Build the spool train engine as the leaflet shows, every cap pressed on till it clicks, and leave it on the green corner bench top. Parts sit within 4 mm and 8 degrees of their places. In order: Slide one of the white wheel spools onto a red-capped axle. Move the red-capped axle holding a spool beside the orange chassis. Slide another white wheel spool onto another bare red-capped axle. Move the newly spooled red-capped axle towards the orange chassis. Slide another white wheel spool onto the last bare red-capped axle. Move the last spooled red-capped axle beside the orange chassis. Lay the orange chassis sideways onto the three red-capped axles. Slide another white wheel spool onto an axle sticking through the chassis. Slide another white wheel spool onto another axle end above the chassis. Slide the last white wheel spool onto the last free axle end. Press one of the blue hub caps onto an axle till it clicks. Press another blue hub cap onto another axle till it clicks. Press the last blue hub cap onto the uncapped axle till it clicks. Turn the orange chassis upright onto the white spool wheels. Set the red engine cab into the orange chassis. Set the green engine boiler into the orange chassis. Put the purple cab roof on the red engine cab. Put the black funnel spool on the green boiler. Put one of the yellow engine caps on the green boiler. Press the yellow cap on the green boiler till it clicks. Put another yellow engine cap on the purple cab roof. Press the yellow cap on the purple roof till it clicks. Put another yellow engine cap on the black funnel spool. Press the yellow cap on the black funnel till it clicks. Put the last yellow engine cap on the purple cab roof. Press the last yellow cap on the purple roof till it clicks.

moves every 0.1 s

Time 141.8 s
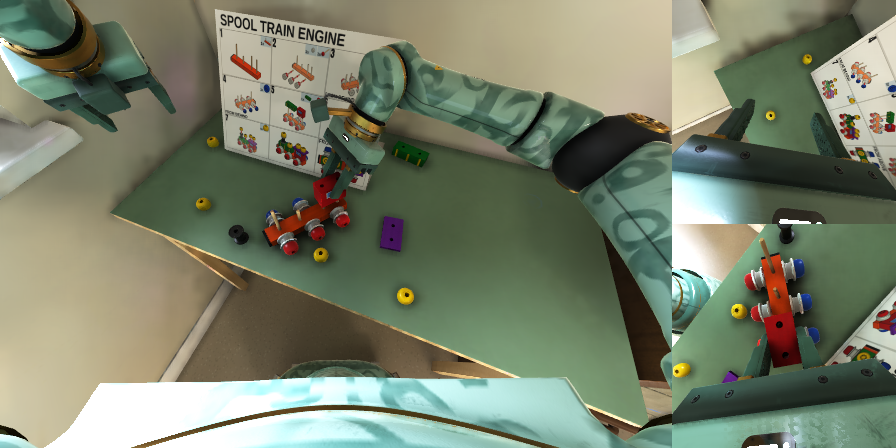C559 R497594324458587475449500586033e583550301 L423557333475587543586500550077e378509267

R500515499
R501509500
R501505500500500500521
R500502500
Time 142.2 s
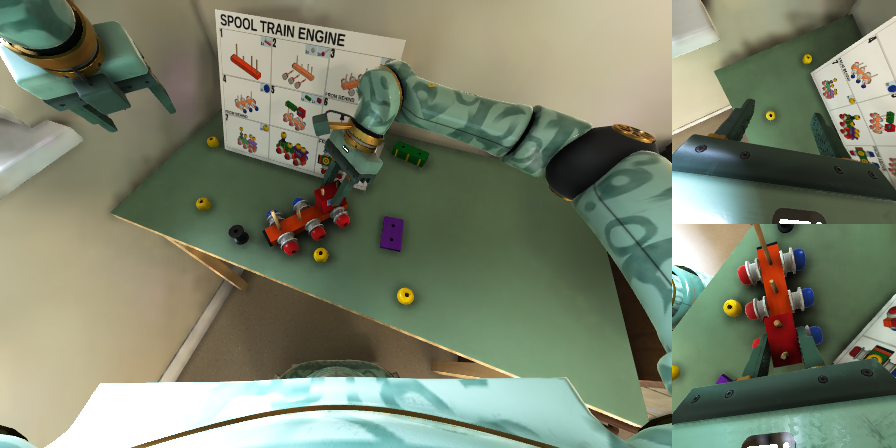C559 R498599324458587475449500586051e583552301 L423557333475587543586500550077e378509267

hold
hold
hold
hold
R500481499
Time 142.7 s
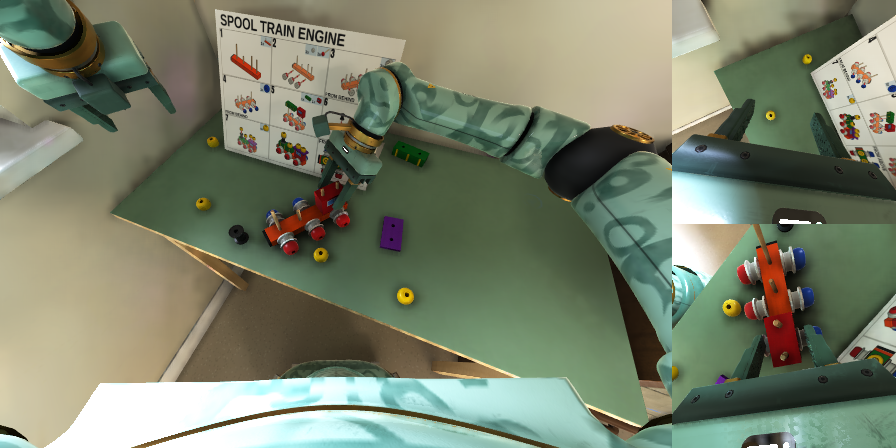C559 R497600324458587475449500586054e583552301 L423557333475587543586500550077e378509267

R501462499500501500500
R505453500500507500500
R512454503500514500500
R529472507500518500500
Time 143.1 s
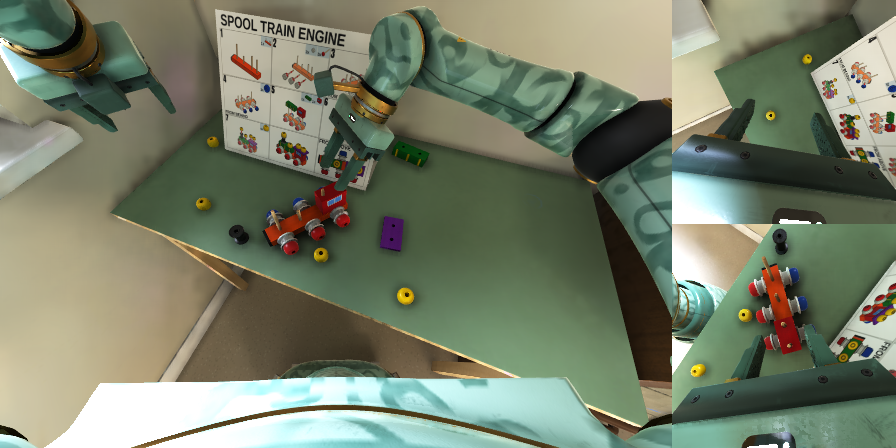C559 R500581325455587480459500591054e587544301 L423557333475587543586500550077e378509267

R545492511500520500500
R552507514500521500500
R551513515500520500500
R548515519500520500500
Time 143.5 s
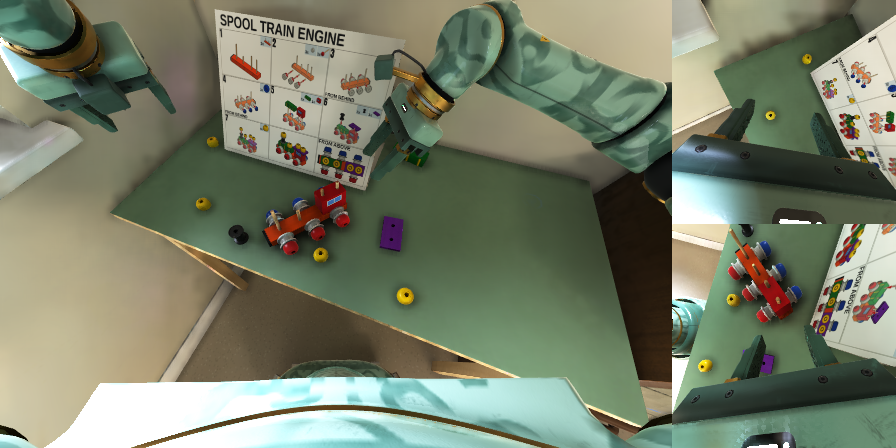C559 R521582331451587495489499599054e605545291 L423557333475587543586500550077e378509267

R545516526500520500500
R541517533500521500500
R536517539500521500500
R530516545500520500500
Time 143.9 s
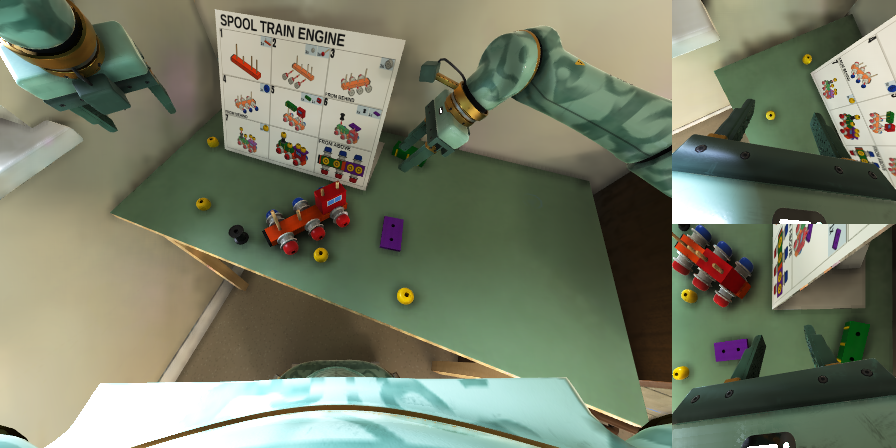C559 R539589345451587511521499598054e613548284 L423557333475587543586500550077e378509267

R525516548500520500500
R522517547501520500500
R520518543501519499500
R514517532501515499500
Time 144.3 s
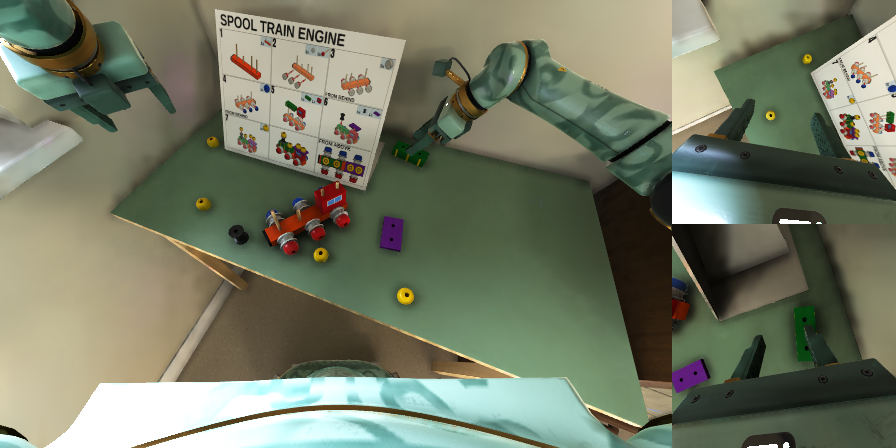C559 R550597365457587524548500588054e608551288 L423557333475587543586500550077e378509267

R508515520501511500500
R504508510
R501502503
hold
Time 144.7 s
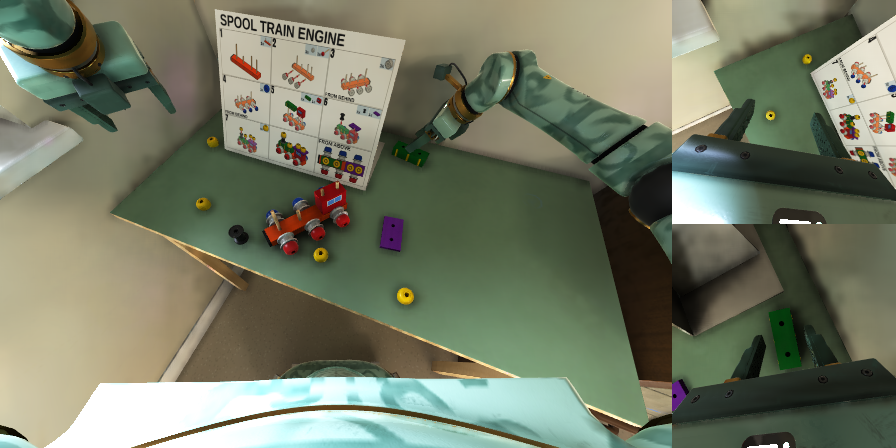C559 R553601370459587529556499583054e606553289 L423557333475587543586500550077e378509267

hold
hold
R499509499
R498517499
